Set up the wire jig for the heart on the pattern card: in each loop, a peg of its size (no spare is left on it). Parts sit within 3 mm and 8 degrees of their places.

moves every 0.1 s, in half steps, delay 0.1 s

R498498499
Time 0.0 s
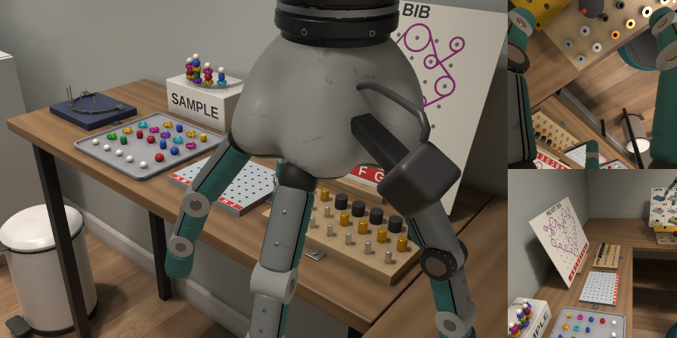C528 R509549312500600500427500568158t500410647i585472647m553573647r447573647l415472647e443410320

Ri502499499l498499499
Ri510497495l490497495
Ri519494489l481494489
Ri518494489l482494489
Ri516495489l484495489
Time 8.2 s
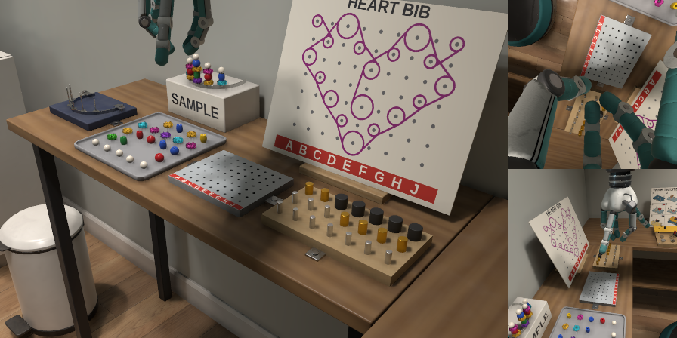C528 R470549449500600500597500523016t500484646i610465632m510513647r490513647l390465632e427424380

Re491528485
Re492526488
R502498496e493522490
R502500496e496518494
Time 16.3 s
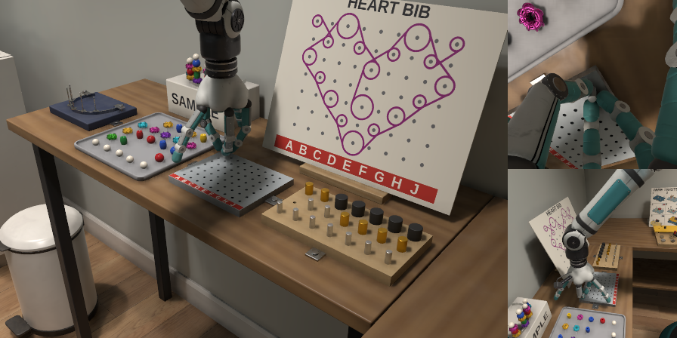C528 R484608481500600500581500441009t500487646i602467638m508510647r492510646l399467638e444481412

R517466477i507498495m501501500l494498496
R530466456t500499500i508497493m501502500r499502500l492497494
R543478436500502500500i506498495l493498494
R553490423500504500500t500499500i503499497l495498496
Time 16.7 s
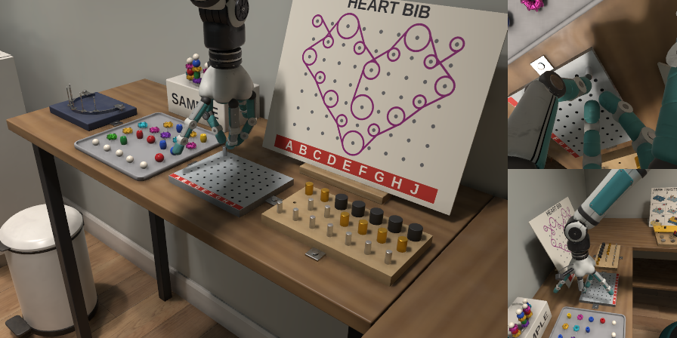C528 R487602476500600500581500441015t500485646i609465633m510512646r491512647l393465634e445475409

R559498416l497499497
R559498416500502500500i504499496
R559498416
R560498417500504500500i505501496
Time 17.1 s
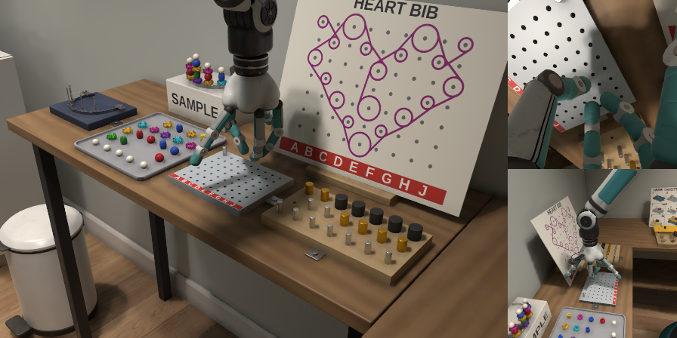C528 R499601459500600500580500440017t500484646i609463632m510513647r490513647l388464630e452469400

R559498416i504499496
R558498418498504499500i503499497l499500500
R557498420
R553500423500502500500
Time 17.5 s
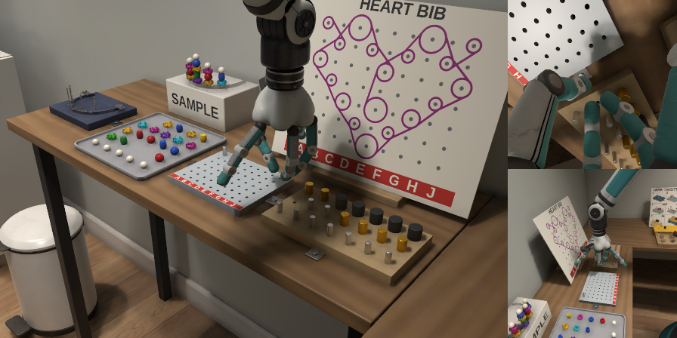C528 R513601441500600500578500438017t500484646i612464630m510513647r490513647l387464629e459467392

R539502441
R522506464
R509516484
R502522495
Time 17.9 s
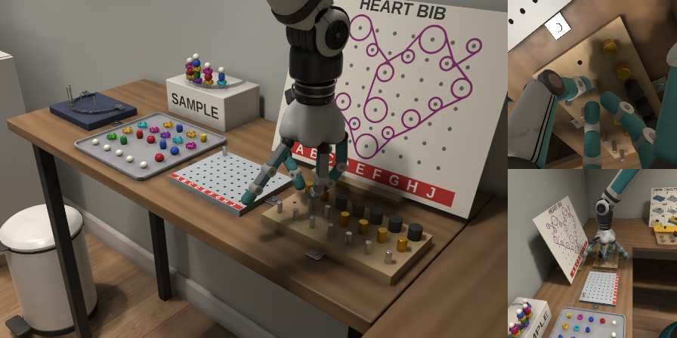C528 R521602429500600501578501437017t500484646i612464630m510513647r490514647l387464629e464467385

R499520497
R498516499
R498508499
hold
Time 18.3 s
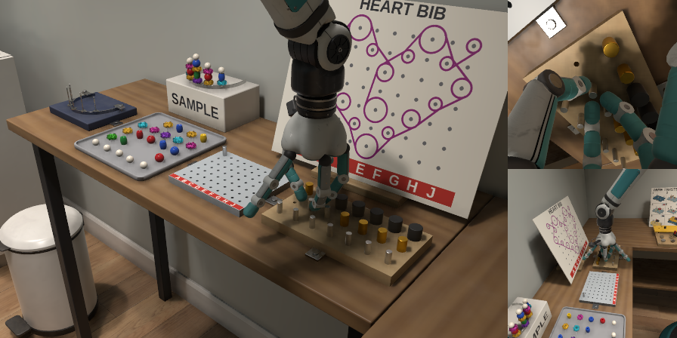C528 R522607428500600500578500437017t500484646i612464630m510513647r490514647l387464629e465470386

hold
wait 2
R500498500
hold
R498498499
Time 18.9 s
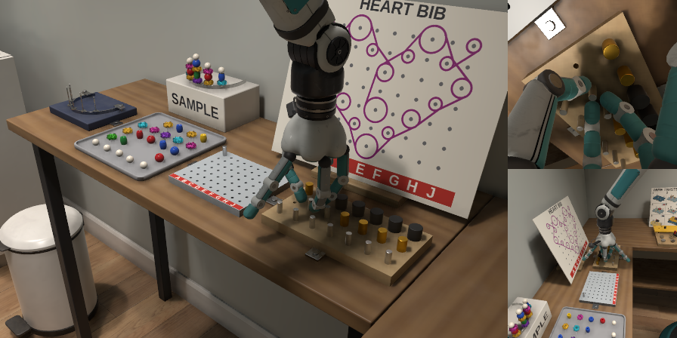C528 R522607428500600500578500437017t500484646i612464630m510513647r490514647l387464629e466470386

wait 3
Rt500503500i501499499m498498500r503497500
Rt500505500m497496500r503496500
Rm497496500r503495500
Rt500505500i501500499m497496500r504495499
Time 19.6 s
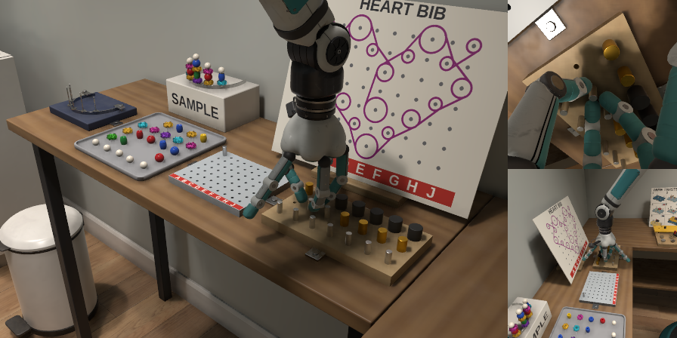C528 R522607428500600500578500437013t500486647i612463630m509512647r492512647l387464629e465470386

Rt500505500m497496500r504495499
Rt500499500m496495500r503497500
Rt500503498m497497498r502497498l501500501
Rt500504497i499500501l503501503
